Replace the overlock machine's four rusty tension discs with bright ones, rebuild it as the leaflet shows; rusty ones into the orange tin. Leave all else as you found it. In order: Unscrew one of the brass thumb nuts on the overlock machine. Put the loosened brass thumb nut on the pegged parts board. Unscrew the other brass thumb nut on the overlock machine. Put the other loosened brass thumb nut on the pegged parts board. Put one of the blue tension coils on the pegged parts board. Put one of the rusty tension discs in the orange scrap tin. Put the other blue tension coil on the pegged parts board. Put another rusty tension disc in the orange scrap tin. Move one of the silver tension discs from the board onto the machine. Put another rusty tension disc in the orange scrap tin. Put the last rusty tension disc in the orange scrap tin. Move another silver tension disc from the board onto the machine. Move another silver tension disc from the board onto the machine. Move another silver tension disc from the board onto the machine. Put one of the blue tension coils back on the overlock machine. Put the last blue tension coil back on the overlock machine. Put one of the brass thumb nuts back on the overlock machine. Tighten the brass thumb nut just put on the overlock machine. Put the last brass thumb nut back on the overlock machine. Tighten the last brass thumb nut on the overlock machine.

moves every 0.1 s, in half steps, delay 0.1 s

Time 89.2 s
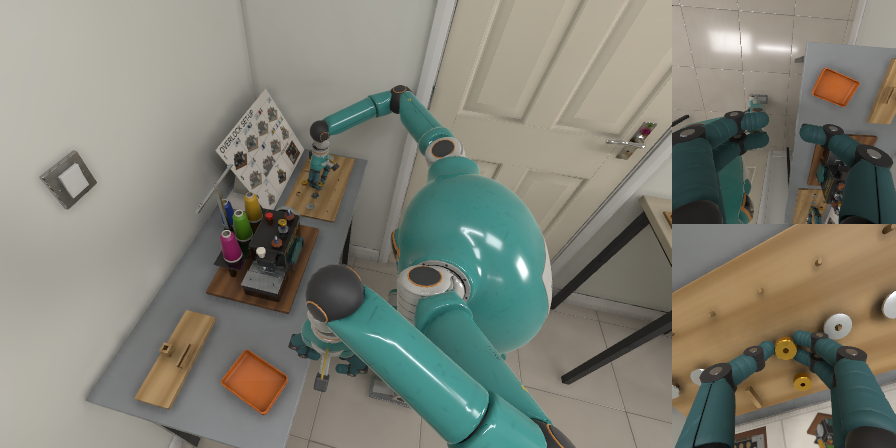C549 R491719496500600500445500416021t500480646i512519647m488519647e559644523 L503650302500600500402500522030t500524629i512477631m488477631e562614261

R500458500
R500454500
R500456500t500499500i500501500e503476499
R500464500
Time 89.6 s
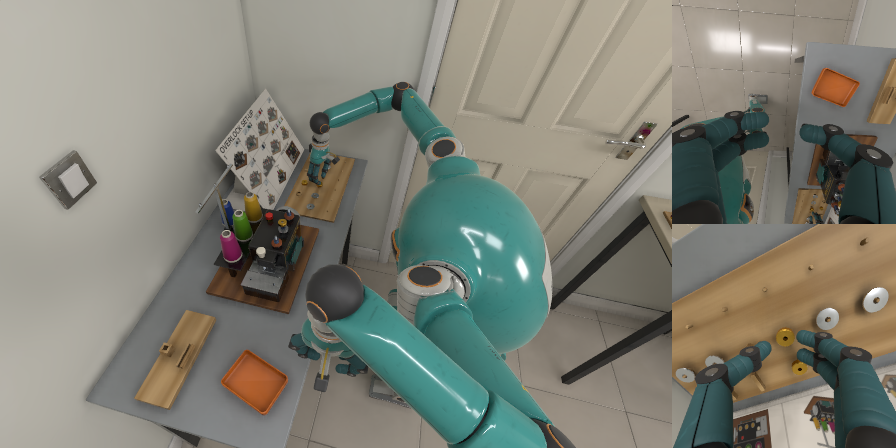C549 R491710497500600500445500416028t500477646i512522647m488522647e560640523 L503650302500600500402500522030t500524629i512477631m488477631e562614261

R500474500500502500500
R500488500
R500494500
hold
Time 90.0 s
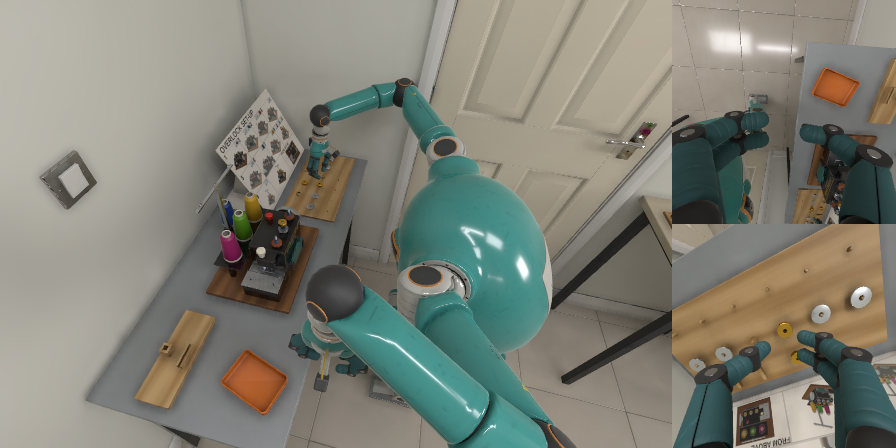C549 R491705496500600500444500417028t500477646i512522647m488522647e560638523 L503650302500600500402500522030t500524629i512477631m488477631e562614261

hold
Rm500501500
Rt500492502i500508502m500508502
Rt500476505i500524504m500524504
Rt500462503i500536503m500535503
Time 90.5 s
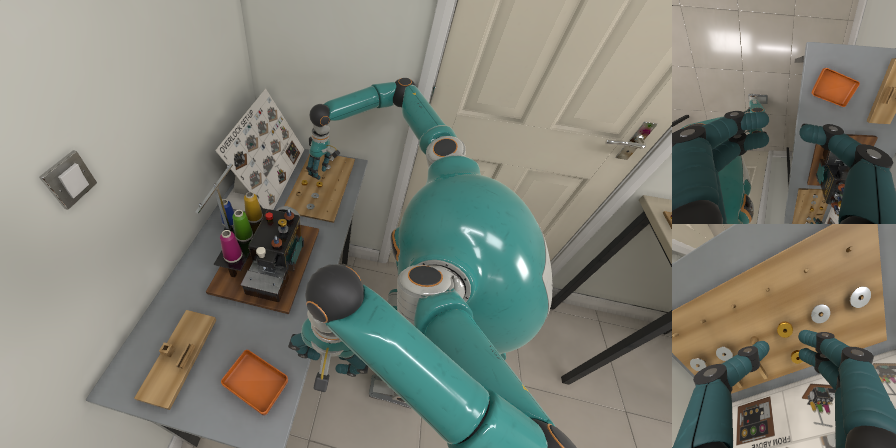C549 R491705496500600500444500417047t500467649i512532649m488532649e560638523 L503650302500600500402500522030t500524629i512477631m488477631e562614261

Rt500459498i500542498m500542498
Rt500472495i500530495m500530495
Rt500484496i500516496m500516496
Rt500493498
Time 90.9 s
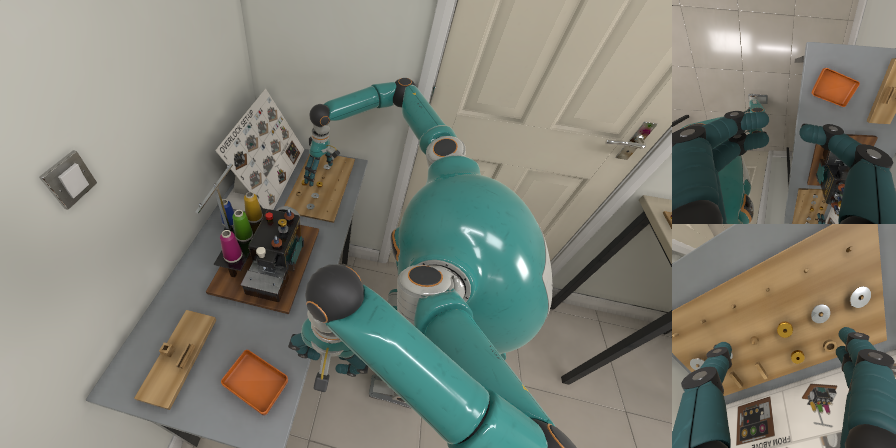C549 R491705496500600500444500417126t500426646i512572647m488572647e560638523 L503650302500600500402500522030t500524629i512477631m488477631e562614261

hold
R498498499500498500500t500505500i500496500m500496500
R498480495500486500500t500513500i500488500m500488500
R494460484500474500500
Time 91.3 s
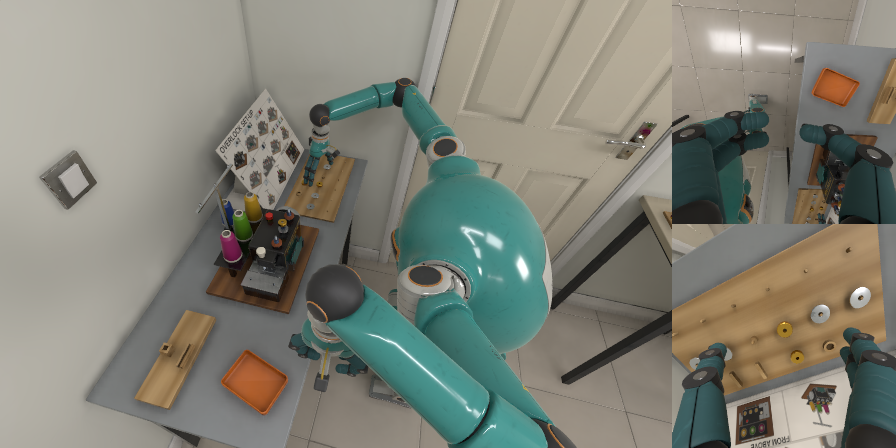C549 R490703496500600500448500414120t500430647i512568647m488568647e560638523 L503650302500600500402500522030t500524629i512477631m488477631e562614261

R489446459500462500500t500509499i500490499m500490499
R482438436500454500500t500507499i500490499m500490499
R479434423500452500500t500506500i500489500m500489500
R478436421500450500500t500506500i500488500m500488500
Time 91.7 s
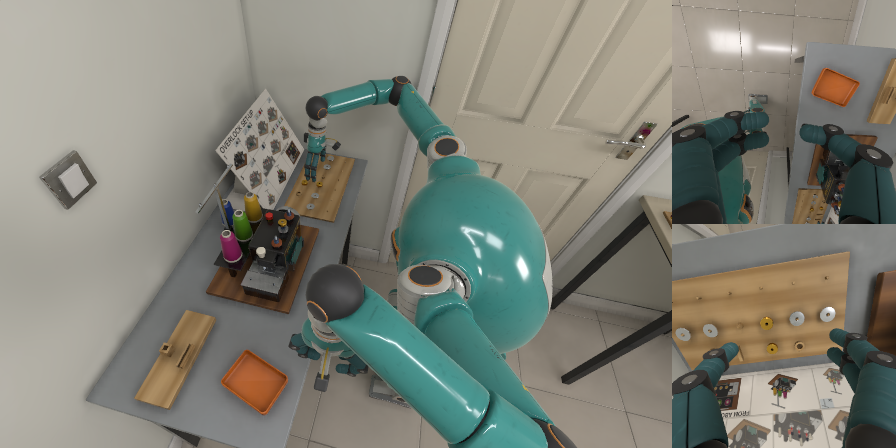C549 R488692486500600500473499404098t500441646i512556646m488556647e556636522 L503650302500600500402500522030t500524629i512477631m488477631e562614261

R478444416500450500500t500507499i500488497m500488497e443484470
R475452410500450500500t500508500i500488493m500488493e435482460
R473464405500450500500t500508500i500487486m500487486
R474474401500450500500t500508498i500488487m500488487
